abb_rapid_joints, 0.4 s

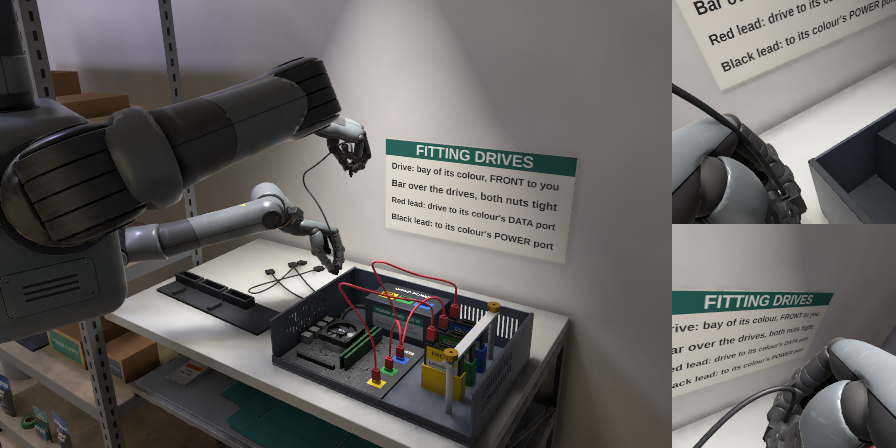R joints 103 15 -89 74 59 -81 127, 666 156 359, 27 21 -94, 81 -57 11, 1, tips 17 38 123, 24 56 124, 6 56 124, -14 43 56. L joints 16 27 -18 94 23 -56 41, 649 213 105, 11 -35 -93, -98 -18 -5, 1, tips 16 -39 122, 24 -57 124, 6 -56 125, -13 -40 59. Torso joints 712. Base. Camera 9 -790 636, 51 79 -34, 83 -55 -3
T_ROB_R: MoveAbsJ [103.1,14.9,-89.5,73.9,59.2,-81.3,126.7], vmax, fine, tool0;
T_ROB_R: g_MoveTo 1.3;
T_ROB_R: Set_thumb [16.8,38.3,122.9];
T_ROB_R: Set_index [24.3,56.3,124.5];
T_ROB_R: Set_middle [5.6,56.0,124.2];
T_ROB_R: Set_ring [-13.6,42.9,56.4];
T_ROB_L: MoveAbsJ [15.7,26.5,-17.7,94.4,23.3,-56.1,41.3], vmax, fine, tool0;
T_ROB_L: g_MoveTo 1.3;
T_ROB_L: Set_thumb [15.8,-38.6,122.4];
T_ROB_L: Set_index [24.4,-56.9,124.3];
T_ROB_L: Set_middle [5.6,-56.1,124.5];
T_ROB_L: Set_ring [-13.3,-40.3,59.5];
Set_torso [712.3];
Set_base [0.0,0.0,0.0];

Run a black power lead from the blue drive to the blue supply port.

T_ROB_R: MoveAbsJ [97.0,29.5,-93.3,76.6,56.1,-61.8,111.4], vmax, fine, tool0;
T_ROB_R: g_MoveTo 0.0;
T_ROB_R: Set_thumb [24.7,80.3,97.9];
T_ROB_R: Set_index [21.3,26.3,106.5];
T_ROB_R: Set_middle [5.6,33.0,109.8];
T_ROB_R: Set_ring [-13.5,43.0,56.5];
T_ROB_L: MoveAbsJ [15.4,25.7,-17.5,100.8,16.3,-61.4,47.0], vmax, fine, tool0;
T_ROB_L: g_MoveTo 0.0;
T_ROB_L: Set_thumb [24.4,-82.4,93.2];
T_ROB_L: Set_index [22.4,-32.6,112.1];
T_ROB_L: Set_middle [5.6,-32.4,109.4];
T_ROB_L: Set_ring [-13.3,-41.7,57.4];
